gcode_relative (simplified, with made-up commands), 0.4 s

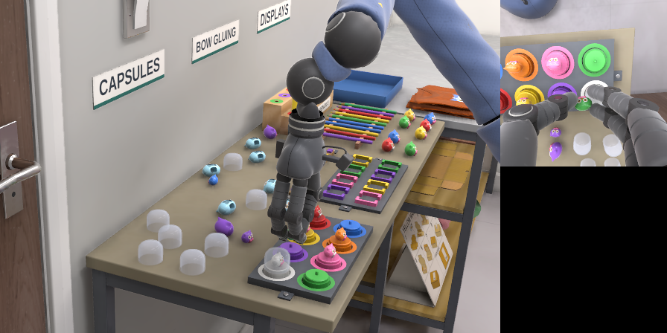R 611 -455 875, 1 -1 -100, 97 24 1, 15, tips 0 -20 176, 15 14 177, -15 20 178. Base. Camera 1520 265 1452, -68 -63 -37, -69 72 5

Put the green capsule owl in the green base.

G91 G1 X1.9 Y54.8 Z-11.9 A-0.1 B0.2 C-5.6 S10.6
